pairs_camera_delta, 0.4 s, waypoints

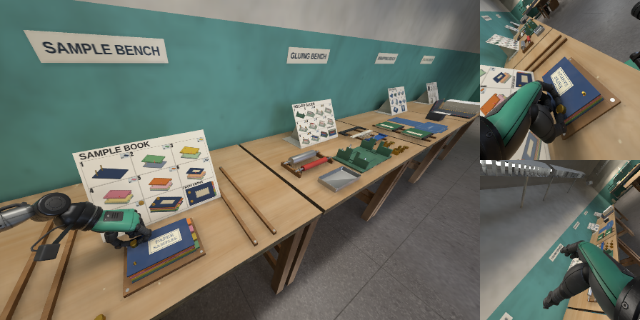R 303 -151 15, -52 -52 68, 85 -42 33, 96, tips 15 -12 123, 21 106 124, 4 106 125, -13 107 122, -28 104 102. L -312 250 480, 0 85 53, -90 23 -37, 6, tips 14 -32 107, 21 -61 108, 6 -45 70, -10 -42 62, -21 -40 56. Base. Camera 1336, 1 -85 -53

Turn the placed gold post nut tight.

L: position x=+0 y=+0 z=+0 rotation rx=+0.0 ry=+0.1 rz=+0.1 grip=-6 thumb thumb_x=-2 thumb_y=-10 thumb_z=-3 index index_x=+2 index_y=+10 index_z=-4 middle middle_x=+0 middle_y=+0 middle_z=-1 ring ring_x=+0 ring_y=+0 ring_z=+0 little little_x=+0 little_y=+0 little_z=+0 | base forward=+0 left=+0 turn_left=+0.0
